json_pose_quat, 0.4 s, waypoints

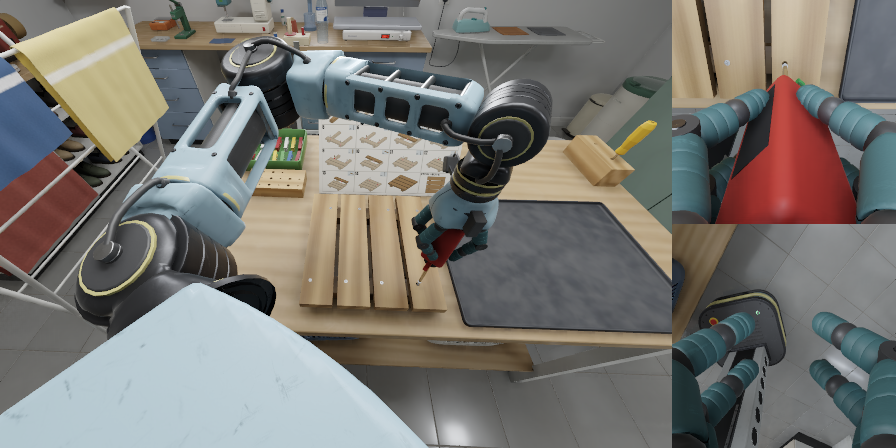R 387 -319 151, 0 0 -100, -20 -98 0, 36, tips 19 -26 131, 19 26 131, -19 26 131, -19 -26 131. L 395 86 203, 0 -2 -100, 68 -73 1, 15, tips 22 15 128, 19 -16 129, -19 -15 129, -19 18 130. Base. Head 44 52. Camera 103 51 555, 45 44 -78, 70 -71 0
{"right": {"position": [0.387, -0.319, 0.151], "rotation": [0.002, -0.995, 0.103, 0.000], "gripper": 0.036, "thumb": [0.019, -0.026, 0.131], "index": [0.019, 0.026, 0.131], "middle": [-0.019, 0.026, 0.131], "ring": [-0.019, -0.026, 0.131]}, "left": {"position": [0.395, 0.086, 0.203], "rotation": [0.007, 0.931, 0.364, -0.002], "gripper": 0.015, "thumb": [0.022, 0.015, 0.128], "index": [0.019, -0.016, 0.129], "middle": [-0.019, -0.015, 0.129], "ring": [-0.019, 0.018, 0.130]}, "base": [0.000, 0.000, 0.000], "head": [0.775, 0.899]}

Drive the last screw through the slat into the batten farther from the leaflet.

{"right": {"position": [0.389, -0.318, 0.151], "rotation": [0.000, -0.995, 0.099, -0.006], "middle": [-0.019, 0.027, 0.131]}, "left": {"position": [0.395, 0.086, 0.189], "rotation": [0.006, 0.932, 0.364, -0.002], "gripper": 0.001, "thumb": [0.018, -0.015, 0.110], "index": [0.019, 0.028, 0.095], "middle": [-0.019, 0.027, 0.096], "ring": [-0.019, -0.028, 0.094]}, "base": [0.000, 0.000, -0.001], "head": [0.774, 0.899]}
